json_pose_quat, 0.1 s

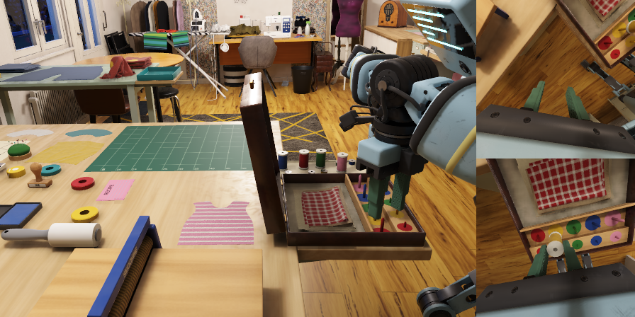R 397 68 109, 0 -1 -100, 1 -100 1, 29. L 455 300 182, 0 -1 -100, -84 -54 0, 42. Base. Camera 652 885 523, 7 -91 -40, -100 -6 -3
{"right": {"position": [0.397, 0.068, 0.109], "rotation": [0.003, 1.000, 0.004, 0.002], "gripper": 0.029}, "left": {"position": [0.455, 0.300, 0.182], "rotation": [0.003, 0.877, -0.481, 0.002], "gripper": 0.042}, "base": [0.000, 0.000, 0.000]}

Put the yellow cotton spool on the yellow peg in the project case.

{"right": {"position": [0.397, 0.068, 0.104], "gripper": 0.025}}
